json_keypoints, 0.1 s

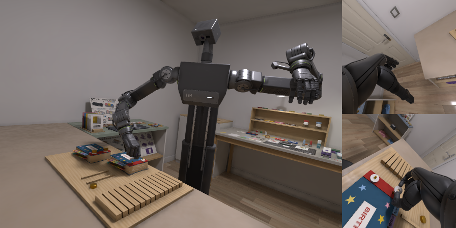R 382 -243 80, 0 -1 -100, 41 91 -1, 8, tips 14 25 90, 15 54 91, 5 38 54, -9 36 48, -18 35 44. L 396 361 419, 0 0 -100, -100 0 0, 81, tips 13 10 103, 18 -89 104, 3 -90 105, -11 -90 102, -24 -88 86. Base. Camera 1102 124 400, -95 -27 -12, -29 95 10
{"right": {"points": [382.7, -241.5, 200.4, 376.6, -255.2, 80.5, 388.1, -229.9, 80.3], "thumb": [14.1, 25.1, 90.4], "index": [14.7, 53.6, 91.1], "middle": [5.1, 37.5, 54.1], "ring": [-8.9, 35.7, 47.9], "little": [-18.2, 34.7, 43.7]}, "left": {"points": [395.8, 360.7, 539.0, 345.3, 360.6, 419.1, 445.9, 360.6, 418.9], "thumb": [12.6, 10.4, 103.3], "index": [17.7, -89.1, 104.2], "middle": [3.3, -89.6, 105.2], "ring": [-10.5, -90.1, 102.1], "little": [-23.6, -87.9, 85.7]}, "base": [0.0, 0.0, 0.000]}

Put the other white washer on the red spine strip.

{"right": {"points": [383.0, -242.8, 199.0, 378.8, -252.1, 79.0, 387.1, -233.9, 79.0], "thumb": [14.7, 28.9, 88.8], "index": [14.9, 50.1, 89.7], "middle": [5.1, 37.5, 54.0], "ring": [-9.1, 35.9, 47.7], "little": [-17.7, 33.9, 44.5]}, "left": {"points": [395.9, 360.6, 538.9, 345.4, 360.6, 419.0, 446.0, 360.6, 418.8]}, "base": [0.0, 0.1, 0.000]}
